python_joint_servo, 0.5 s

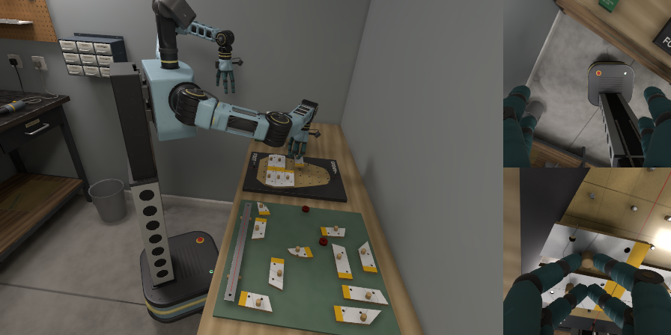R joints 75 29 -80 70 -97 93 -34, 537 -162 79, -14 4 -99, -26 -96 0, 9, tips 19 -12 131, 19 13 131, -19 7 130, -19 -6 130. L joints -10 128 32 129 -50 80 -41, 342 229 293, 0 0 -100, 0 -100 0, 112, tips 19 66 131, 19 -66 131, -19 -66 131, -19 66 131. Torso joints 747. Base. Camera -98 -1049 678, 36 76 -54, 91 -40 5
right.servo_j([1.308, 0.511, -1.390, 1.230, -1.686, 1.620, -0.600])
right.gripper.move(0.009)
right.move_thumb(0.019, -0.012, 0.131)
right.move_index(0.019, 0.013, 0.131)
right.move_middle(-0.019, 0.007, 0.130)
right.move_ring(-0.019, -0.006, 0.130)
left.servo_j([-0.171, 2.233, 0.553, 2.245, -0.867, 1.397, -0.712])
left.gripper.move(0.112)
left.move_thumb(0.019, 0.066, 0.131)
left.move_index(0.019, -0.066, 0.131)
left.move_middle(-0.019, -0.066, 0.131)
left.move_ring(-0.019, 0.066, 0.131)
torso.move(0.747)
base.move(0.000, 0.000, 0.000)

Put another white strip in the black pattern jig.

right.servo_j([1.278, 0.509, -1.405, 1.223, -1.715, 1.573, -0.574])
right.gripper.move(0.000)
right.move_thumb(0.019, -0.008, 0.130)
right.move_index(0.019, 0.006, 0.129)
right.move_middle(-0.019, 0.003, 0.128)
right.move_ring(-0.019, -0.003, 0.128)
